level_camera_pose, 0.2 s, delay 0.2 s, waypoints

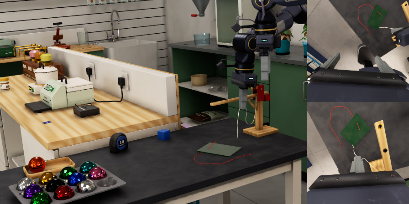R 289 424 1624, -8 100 -4, -25 2 97, 0. L 328 272 1422, 0 100 0, 28 0 96, 110. Camera 575, -2 23 97, 100 7 0
R572606656492600496475502597000 L582568606500600500528500596110

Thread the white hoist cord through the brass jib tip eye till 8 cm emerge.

R566593657483598495502506600000
